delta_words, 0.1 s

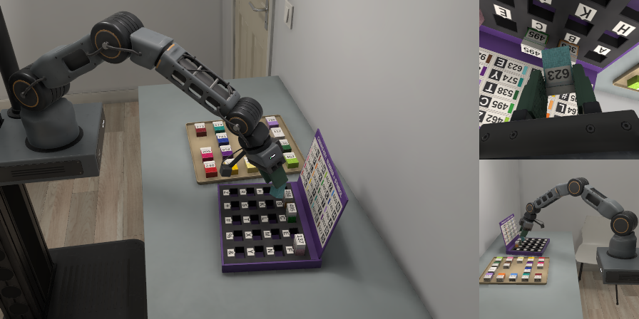R 100 684 863, 43 90 -6, -47 29 83, 33. Base. Camera 804, 1 59 81, 100 -2 0

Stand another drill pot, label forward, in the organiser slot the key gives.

R right 6 up 1 near 48 tipaway 6 cw 6 tipright 5 close 4 B500500500
